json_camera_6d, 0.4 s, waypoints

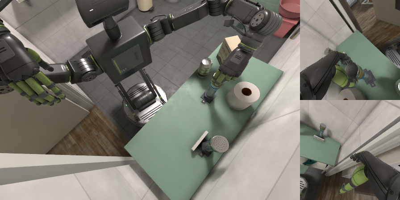R -276 -52 386, 13 39 91, 52 75 -40, 96, tips 15 -12 123, 21 106 124, 4 106 125, -13 107 122, -28 104 102. L 310 -101 588, 13 40 91, 68 -70 21, 53, tips 15 -12 124, 24 -80 126, 6 -80 126, -10 -43 56, -22 -41 51. Camera 743, -14 -39 -91
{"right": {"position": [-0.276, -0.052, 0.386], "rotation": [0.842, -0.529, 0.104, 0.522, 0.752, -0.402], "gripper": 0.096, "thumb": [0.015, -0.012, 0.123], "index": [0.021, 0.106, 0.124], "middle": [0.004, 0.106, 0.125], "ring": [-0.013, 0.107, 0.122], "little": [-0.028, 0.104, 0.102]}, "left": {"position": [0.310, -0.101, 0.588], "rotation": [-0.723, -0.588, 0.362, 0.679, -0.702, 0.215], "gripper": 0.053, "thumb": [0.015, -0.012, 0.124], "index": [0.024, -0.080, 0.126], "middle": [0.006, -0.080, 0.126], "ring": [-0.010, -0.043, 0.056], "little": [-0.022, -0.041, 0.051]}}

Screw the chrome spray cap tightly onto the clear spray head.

{"right": {"position": [-0.276, -0.053, 0.386], "rotation": [0.848, -0.521, 0.099, 0.513, 0.758, -0.403], "gripper": 0.096, "thumb": [0.015, -0.012, 0.123], "index": [0.021, 0.106, 0.124], "middle": [0.004, 0.106, 0.125], "ring": [-0.013, 0.107, 0.122], "little": [-0.028, 0.104, 0.102]}, "left": {"position": [0.309, -0.102, 0.587], "rotation": [-0.742, -0.567, 0.358, 0.656, -0.723, 0.216], "gripper": 0.062, "thumb": [0.016, -0.006, 0.125], "index": [0.024, -0.086, 0.126], "middle": [0.006, -0.086, 0.126], "ring": [-0.010, -0.043, 0.056], "little": [-0.021, -0.041, 0.051]}}
